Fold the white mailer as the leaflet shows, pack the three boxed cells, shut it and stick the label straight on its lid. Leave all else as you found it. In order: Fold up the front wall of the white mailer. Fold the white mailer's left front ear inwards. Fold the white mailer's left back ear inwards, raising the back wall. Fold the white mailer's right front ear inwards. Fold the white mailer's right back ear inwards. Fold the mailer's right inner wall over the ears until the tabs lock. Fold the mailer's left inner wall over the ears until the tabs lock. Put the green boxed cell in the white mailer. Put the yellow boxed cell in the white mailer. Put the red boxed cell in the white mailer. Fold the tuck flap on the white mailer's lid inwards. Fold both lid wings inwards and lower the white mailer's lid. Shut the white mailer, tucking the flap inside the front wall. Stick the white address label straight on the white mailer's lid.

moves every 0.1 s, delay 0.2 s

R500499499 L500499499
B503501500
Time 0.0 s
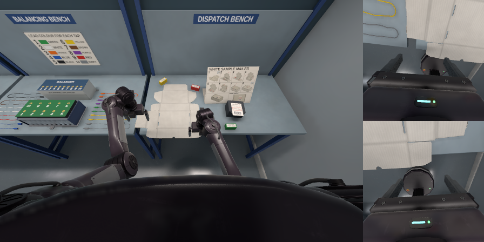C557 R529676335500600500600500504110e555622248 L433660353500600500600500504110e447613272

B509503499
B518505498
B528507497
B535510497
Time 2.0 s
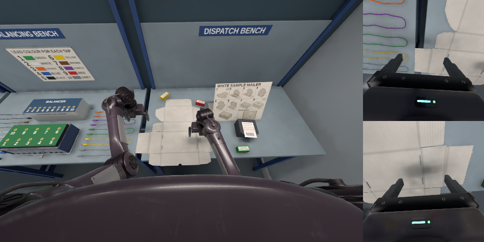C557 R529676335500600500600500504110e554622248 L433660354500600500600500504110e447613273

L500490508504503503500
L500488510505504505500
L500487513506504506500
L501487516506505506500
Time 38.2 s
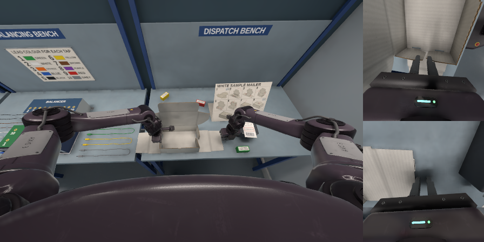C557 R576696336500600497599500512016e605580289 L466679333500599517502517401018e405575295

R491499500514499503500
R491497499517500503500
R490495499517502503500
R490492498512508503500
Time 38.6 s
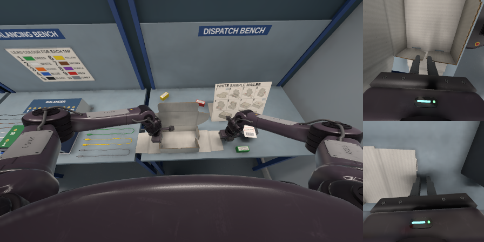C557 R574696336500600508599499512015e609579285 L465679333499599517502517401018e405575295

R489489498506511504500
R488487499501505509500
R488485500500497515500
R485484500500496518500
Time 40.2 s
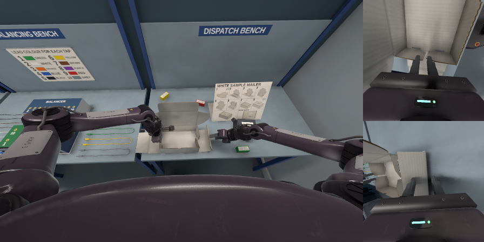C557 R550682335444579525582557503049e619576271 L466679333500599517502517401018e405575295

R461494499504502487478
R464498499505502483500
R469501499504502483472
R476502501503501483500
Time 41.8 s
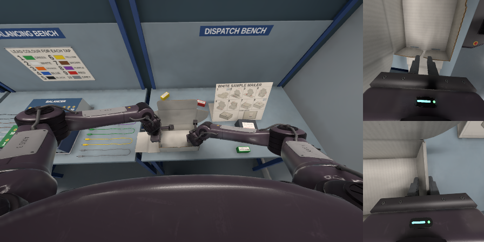C557 R527688338517588545598479504024e588594291 L466674331500599516502516401019e404573294

hold
hold
hold
L501500499
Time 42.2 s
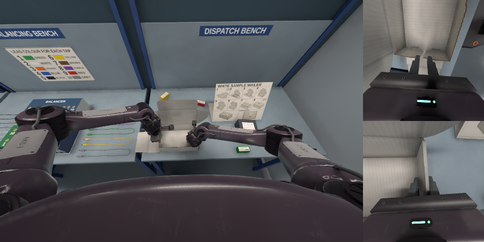C557 R528689338520587545597476504024e586595291 L466674331500599516502516401019e404573293

L502500499
hold
hold
hold
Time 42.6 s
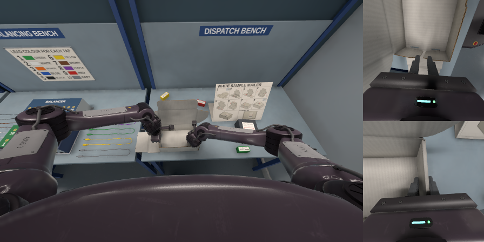C557 R528689338520587545597475504024e586595291 L466675331500599516502516401019e404574293

hold
R505505499 L490496493499494500496
R506508499 L480492487499487499500
R506510499 L474491484499483499500
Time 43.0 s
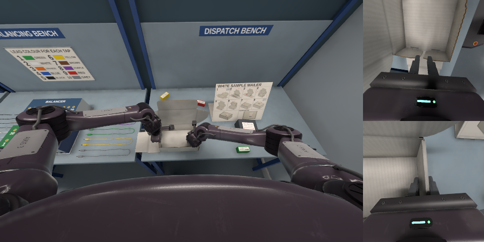C557 R528689338520587545597475504024e586595290 L466675331500599516502516401019e404574293

R506511499 L472491483498482499500e481492487
R505515499 L473492487498482499500
R506518499499501498509 L475495491498482499500
R505518499 L477501496497481499500
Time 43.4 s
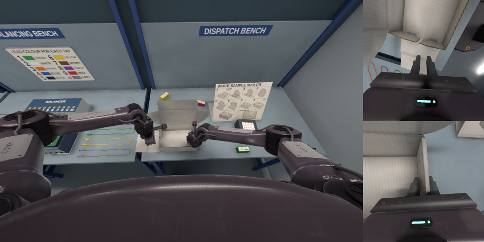C557 R528691339520587546597476504025e586595291 L456671325498599514525514404015e396571288

R505518499 L479504502497481499500
R505518500e493500504 L481506505498482499500
L482506506498482499500
L483506505498482499500
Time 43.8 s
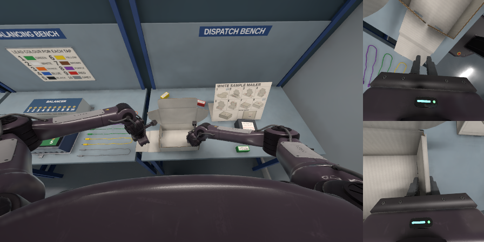C557 R529693340520588543597476504032e585596292 L445670324496599509551510415015e390570284

R505514501503500499500 L482506506498482499500
R504513500502500501500 L482506507498481499500
R502513500501501504500 L483507506498482499500
R501512499500501505500 L483506505499482499500
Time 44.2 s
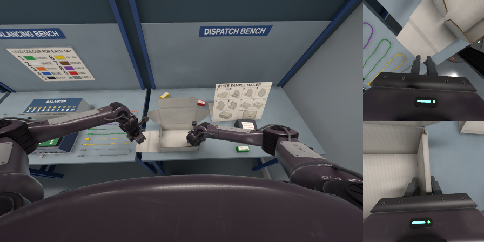C557 R529693339520588542597476505034e585595293 L437673326496600505573507432015e388571281

R501511499500501505500 L483506505499482499500
R501510499500501505500 L483506505498482499500
R501510499500501505500 L483506505498481499500
R502509500501501503500 L483506505498481499500
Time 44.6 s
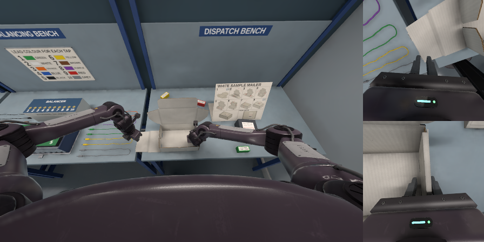C557 R527694338514591539598483505034e587595292 L429676328497600502589504455015e387572278

R503509501502501501500 L483508504498482499500e501501501
L486517504499484499500
L489527504499487499500
L495529502499493500500
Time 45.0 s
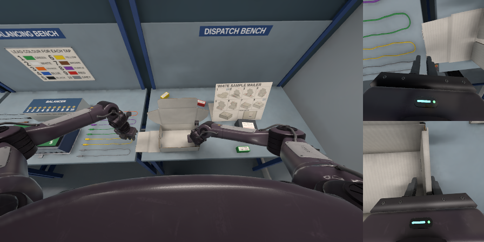C557 R526694337509593537599488505034e588594291 L421680330499600498598501482015e387573278

L501524502
L502514500
L501504499500499500500
hold
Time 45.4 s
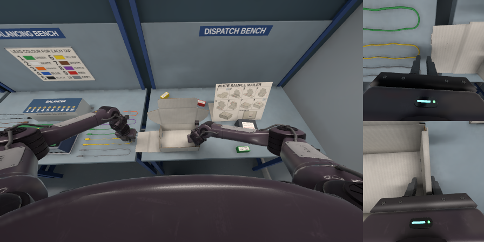C557 R527694337509593537599488505034e589594291 L418691331500600496600500494015e392578280

hold
L501500500
hold
L501500501
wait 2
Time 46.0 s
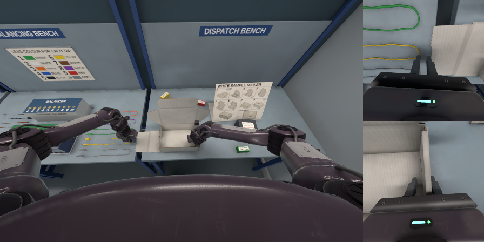C557 R526694337509593537599488505034e588594291 L418692331500600496600500495015e392579280

hold
L501500500500500500484
hold
hold
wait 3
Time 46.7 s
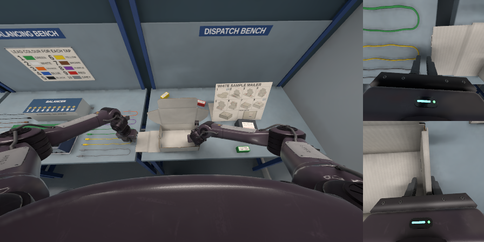C557 R526694337509593537599488505034e588594291 L418692331500600496600500495010e392579280

L502501501
L503505502
L504509502500499500500
L505510501
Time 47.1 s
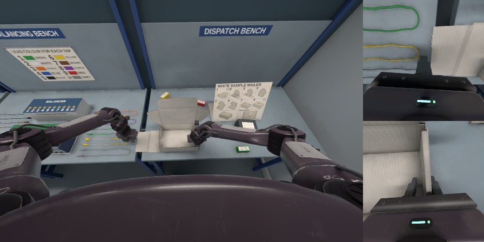C557 R527694337509593537599488505034e588594291 L418693331500600496600500495000e392579280

L508507500
L511503500
L511502500504500500500
L509501500512501499500
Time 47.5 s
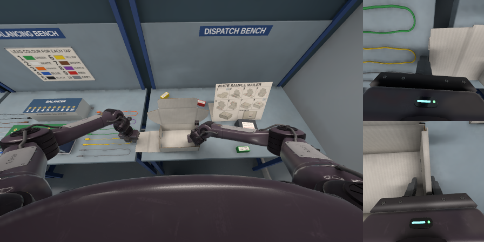C557 R526694337509593537599488505034e588594291 L420696332500600496600500496000e395581281

L507499500517500499500
L508497500518499498500e480493477
L508494500514496498500
L509491499508490499500
